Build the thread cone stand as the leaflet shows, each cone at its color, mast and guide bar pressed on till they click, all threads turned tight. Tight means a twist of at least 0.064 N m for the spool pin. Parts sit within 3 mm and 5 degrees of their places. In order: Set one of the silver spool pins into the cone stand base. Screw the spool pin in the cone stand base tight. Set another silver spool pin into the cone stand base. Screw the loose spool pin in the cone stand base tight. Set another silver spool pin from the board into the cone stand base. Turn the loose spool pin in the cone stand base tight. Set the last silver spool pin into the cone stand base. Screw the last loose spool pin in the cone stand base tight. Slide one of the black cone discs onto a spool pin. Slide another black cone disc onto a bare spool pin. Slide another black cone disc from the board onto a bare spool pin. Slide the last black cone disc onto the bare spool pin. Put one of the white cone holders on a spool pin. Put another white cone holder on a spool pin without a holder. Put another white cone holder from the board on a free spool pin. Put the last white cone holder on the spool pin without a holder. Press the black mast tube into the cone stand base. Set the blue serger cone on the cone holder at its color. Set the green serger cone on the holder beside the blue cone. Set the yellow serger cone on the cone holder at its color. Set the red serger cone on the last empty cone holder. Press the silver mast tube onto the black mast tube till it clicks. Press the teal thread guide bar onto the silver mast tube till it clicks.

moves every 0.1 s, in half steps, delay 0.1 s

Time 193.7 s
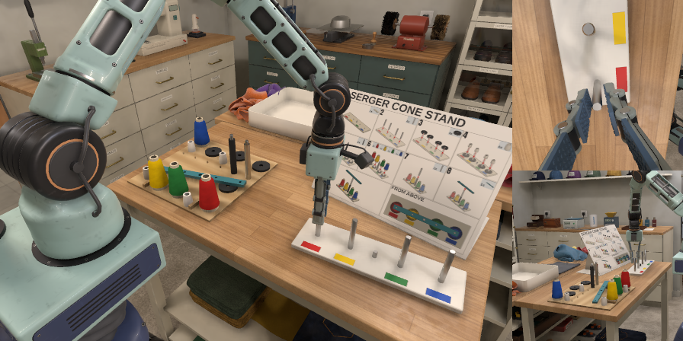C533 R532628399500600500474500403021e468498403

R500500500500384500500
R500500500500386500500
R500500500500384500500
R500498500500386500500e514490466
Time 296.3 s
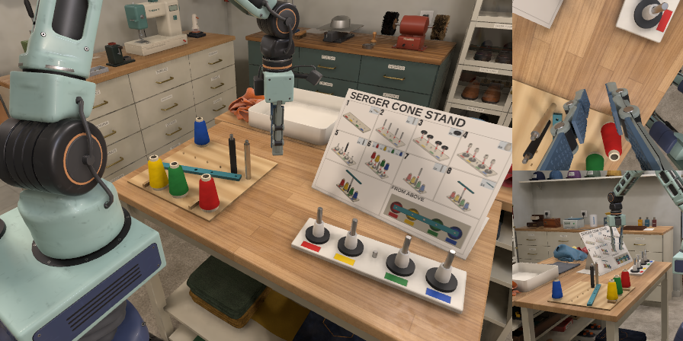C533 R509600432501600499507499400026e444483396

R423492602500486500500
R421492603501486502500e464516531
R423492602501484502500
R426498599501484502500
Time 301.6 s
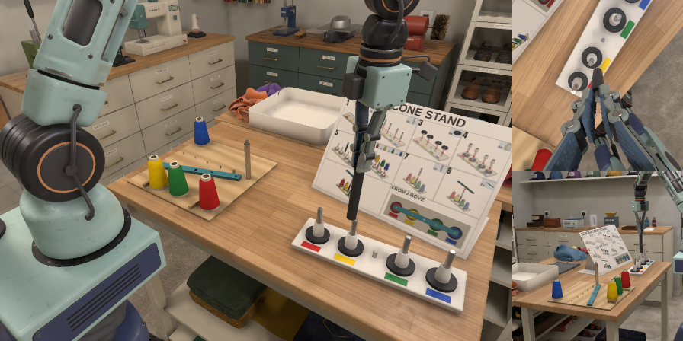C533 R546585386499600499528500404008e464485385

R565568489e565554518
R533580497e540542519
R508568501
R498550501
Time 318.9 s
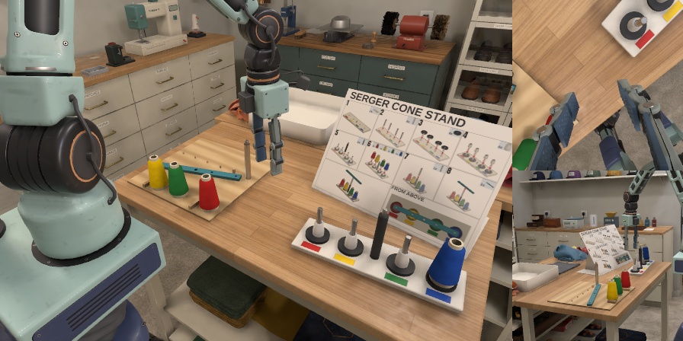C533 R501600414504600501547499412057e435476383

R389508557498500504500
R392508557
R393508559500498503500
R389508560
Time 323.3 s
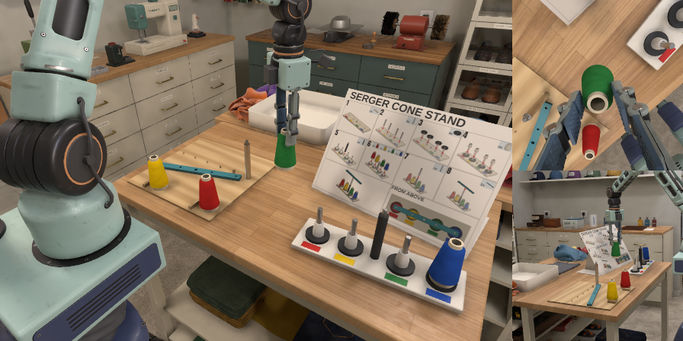C533 R517593431500600500538500408040e445485398

R604474428499506498500
R599474425500506497500
R595474423500506497500
R591476415
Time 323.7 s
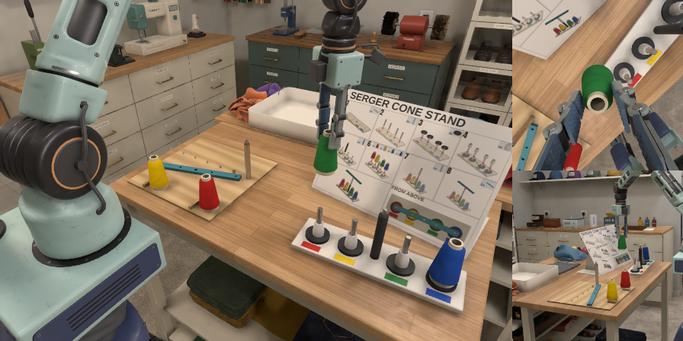C533 R540587416500600500534500406040e459489397

R587478411500504500500e562524482
R584482406500506500500e562528479
R580490404499506498500
R574506403499504498500
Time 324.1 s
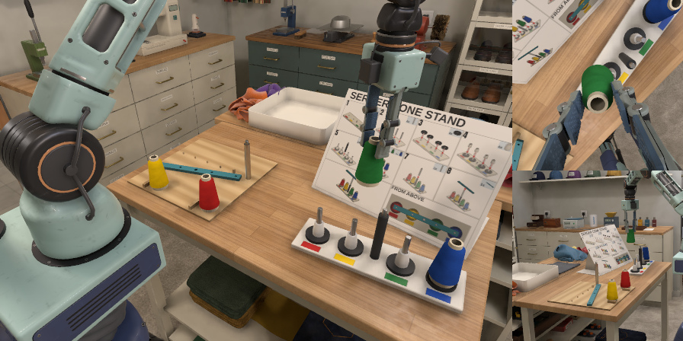C533 R558583397499600500531500405040e473494392

R566524407499504498500
R546552433
R526572459500502497500
R510568484
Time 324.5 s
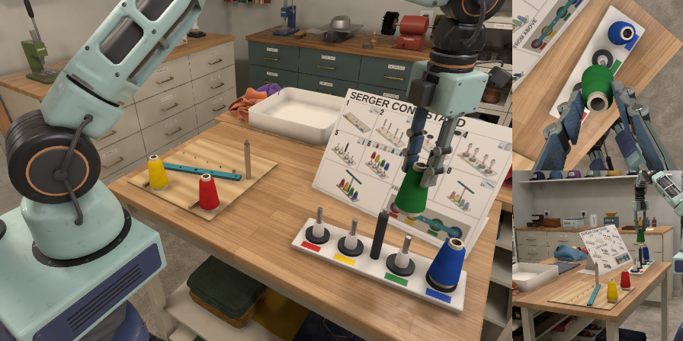C533 R571586379499600499528500404040e486501385

R503550498
R498526501
hold
hold
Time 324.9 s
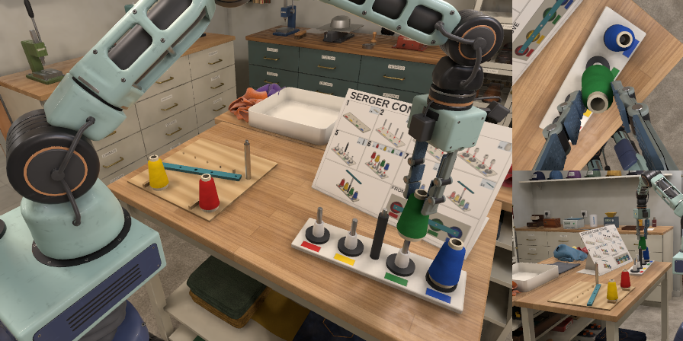C533 R573599375500600500528500404040e489505385

R500498500
R500502500
R500516500
R500532500
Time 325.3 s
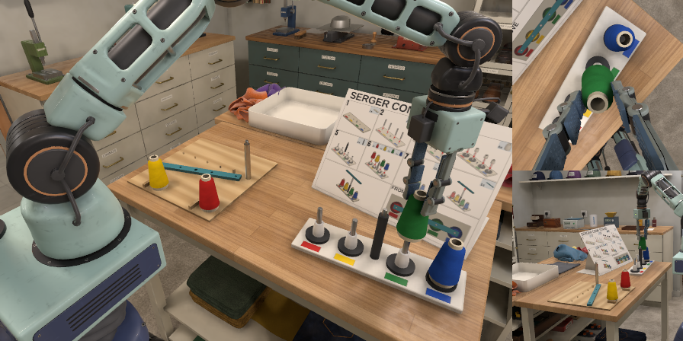C533 R573600375500600500528499404040e489504385

R500546500e511520511
R500554500
R498558501
R500556500
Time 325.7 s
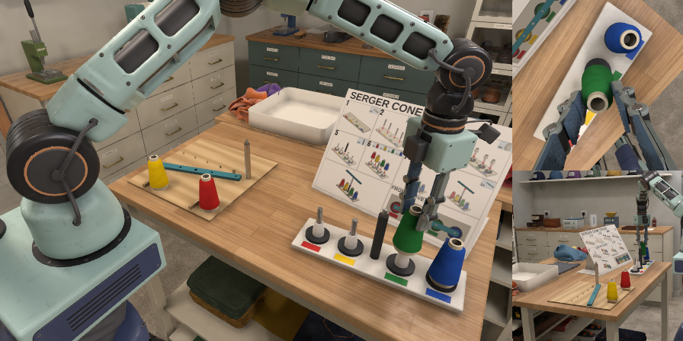C533 R573611376500600500528500404040e491508387

R500550500
R501538502500500500514
R500522500
R500508500
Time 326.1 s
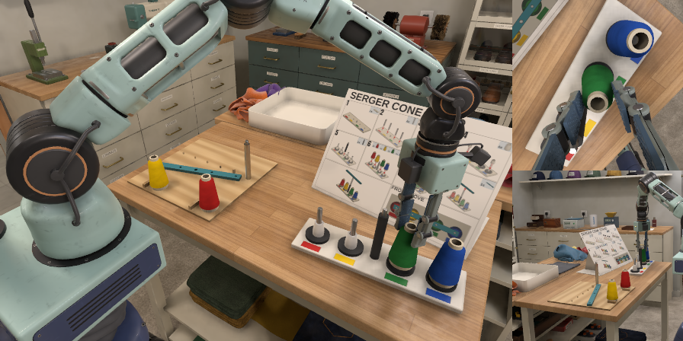C533 R573620376500600500528500404045e494513388

hold
R500502500
hold
hold
hold
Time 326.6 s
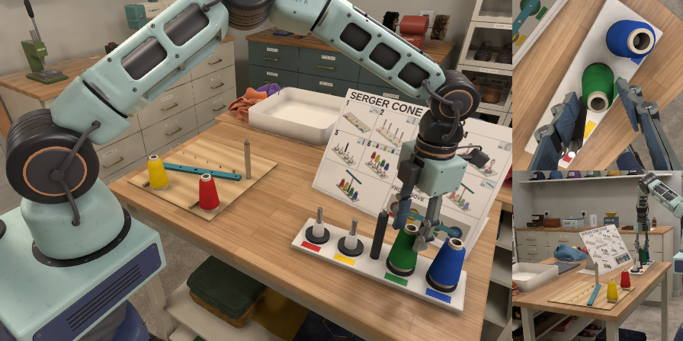C533 R573621376500600500528500404054e494513388

hold
R500476500
R500450500
R496424501
R485412507500500500503
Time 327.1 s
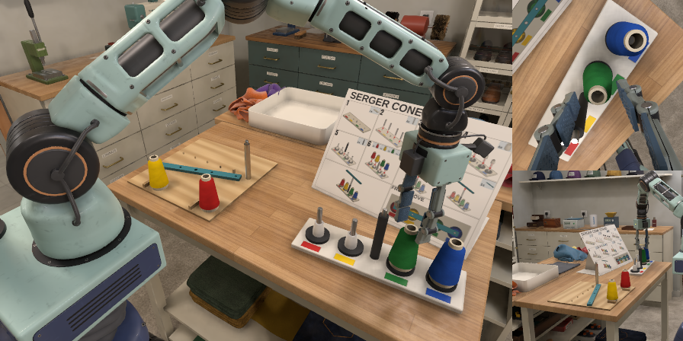C533 R573614376500600499528499404054e493511387

R457414523500498500503
R427432540500496500500e426438520
R404458550498494501500
R394480556500494503500
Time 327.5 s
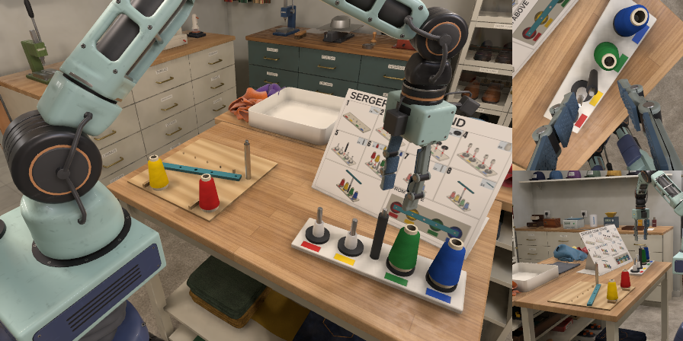C533 R562597382501600500530499405057e481499388

R392496557500494503500
R392502557500494503500
R391506558498492501500
R392508557500492500500e423466497
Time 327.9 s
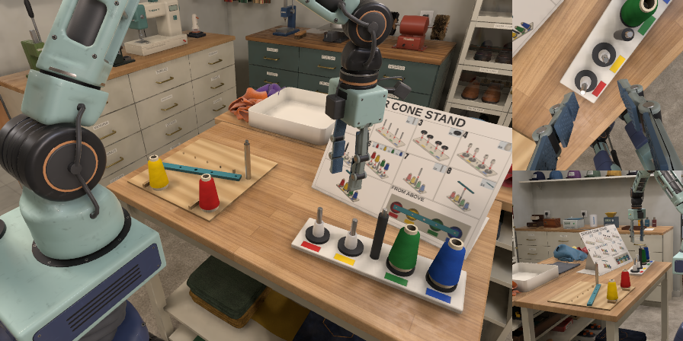C533 R539596394501600500534499406057e463487390

R392508557501494502500
R392508557500494503500
R392508557500494503500
R392508557501494502500
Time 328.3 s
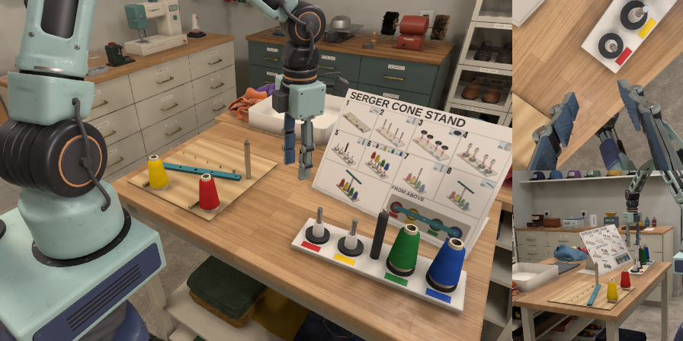C533 R519598406501600500539499408057e446480388

R389508557501494502500
R389506557500494503500
R392508557498492501500
R392508557500492500500
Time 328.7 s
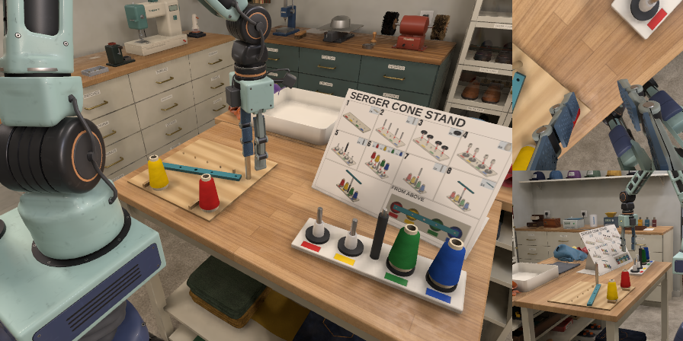C533 R495600418501600500543499410057e435475383

R392506557501494502500e464496493
R391508556500494503500
R392508557501494502500
R392508557501494502500
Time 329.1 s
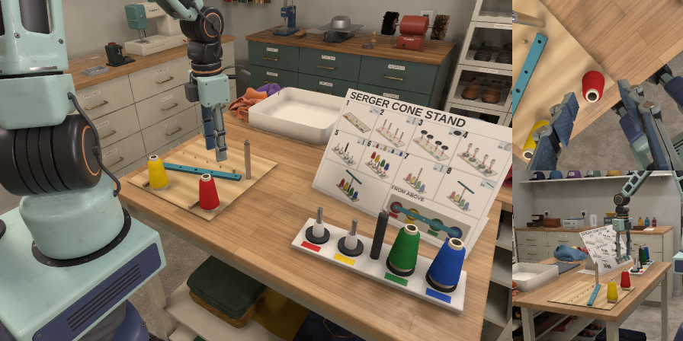C533 R469602433501600499548499412057e427474381

R392506557501494502500
R394508556501494502500
R391508558501492502500
R392508557501492502500e455516528
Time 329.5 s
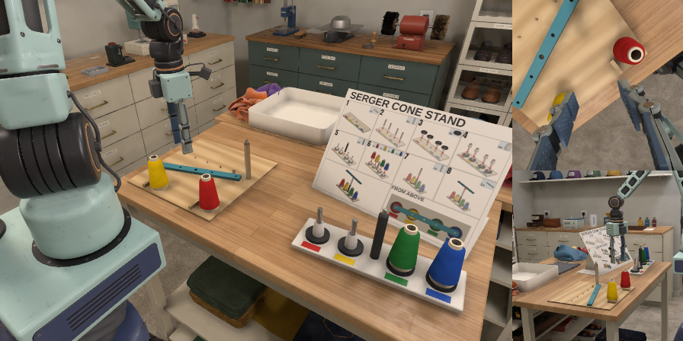C533 R445603445501600500552499414057e420475383

R400516554501494502500
R412524547501496502500
R439532533501496502500
R471532515
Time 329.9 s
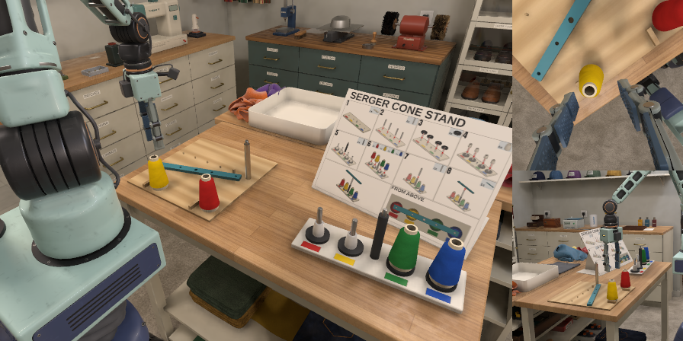C533 R425607457501600500555499417057e410480390

R491522505
hold
hold
R500500500
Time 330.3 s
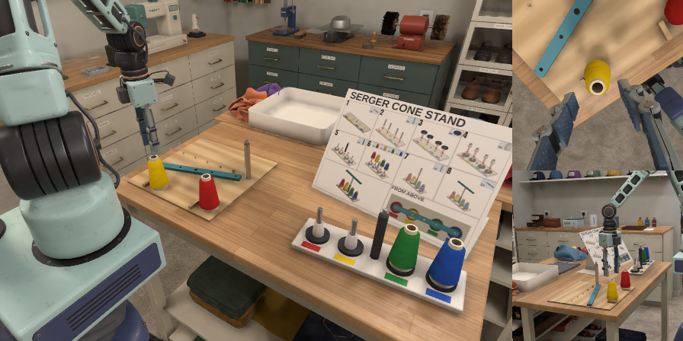C533 R423611458501600500556500417057e408482394

R500502500
R500514500
R500528500
R500544500
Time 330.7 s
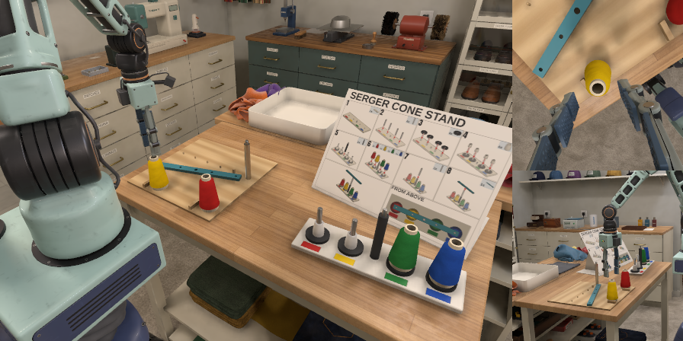C533 R422613458501600501556500417057e408482395

R501550502
R500546500
R500536500500500500471
R500520500
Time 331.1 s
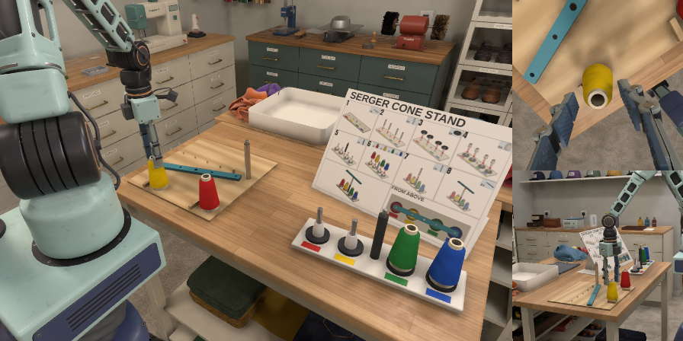C533 R423623458501600500556500417057e407486401

R500508500
hold
hold
hold
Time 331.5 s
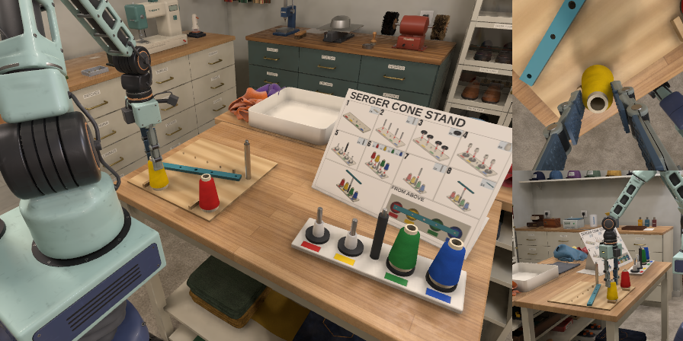C533 R422625458501600500556500417039e407488403

hold
R500478500
R501452502
R504420499
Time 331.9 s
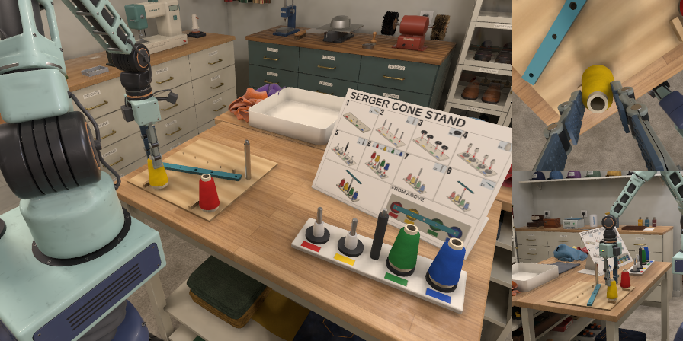C533 R423622458501600500556500417038e407487402

R512402493
R539406479500504500500
R570422463498506501500
R592446452498506501500
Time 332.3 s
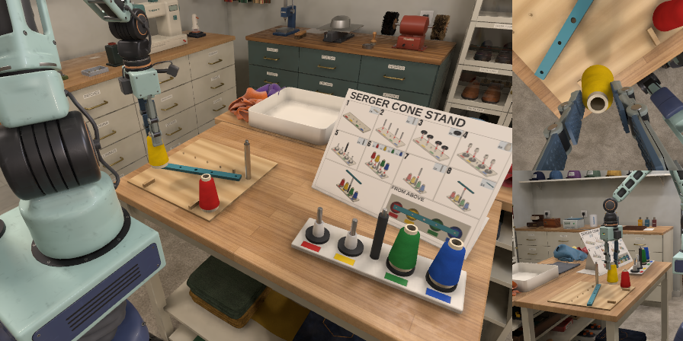C533 R428603455501600501555500416038e411479389

R604464448500506500500e538482457
R609480444499508498500
R608488443499508498500
R609492444499508498500
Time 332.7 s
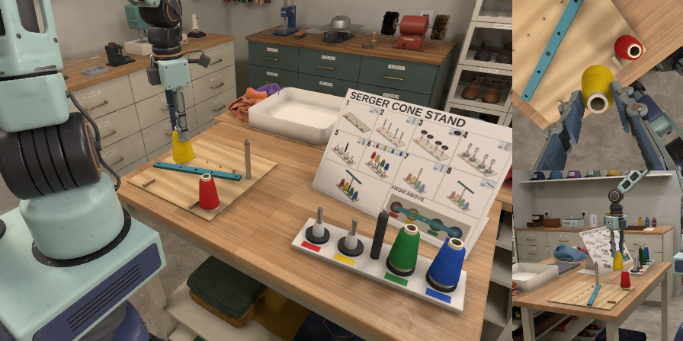C533 R448596445500600501551501414038e420474378

R611492443499508498500
R611494443499508498500
R608494443499508498500
R609494444499508498500
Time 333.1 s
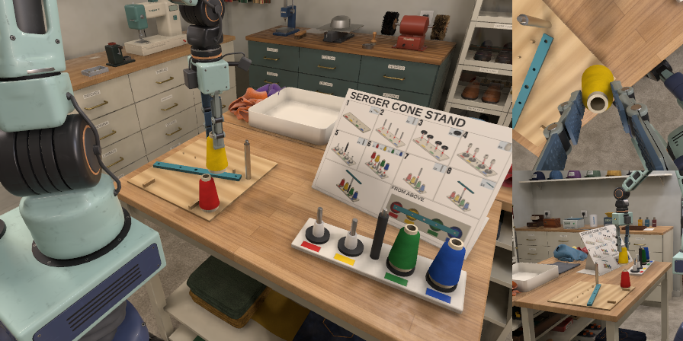C533 R472594432500600501546501411038e427473375

R611492443499508498500
R612492442499508498500
R611492443499508498500e531514536
R609494444499508498500
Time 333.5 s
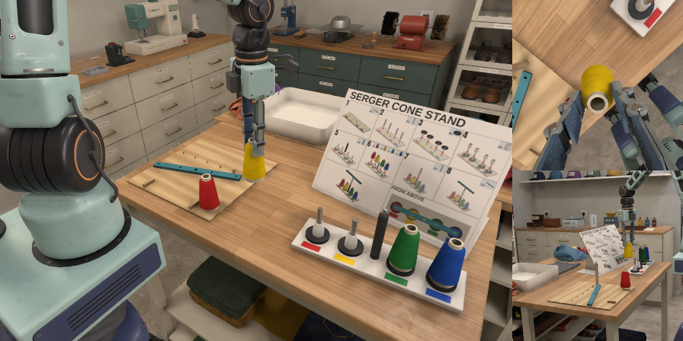C533 R498592417500600500540500408038e434474379

R609494444499508498500
R611494443500508497500
R611494443500506497500
R611496443499508498500
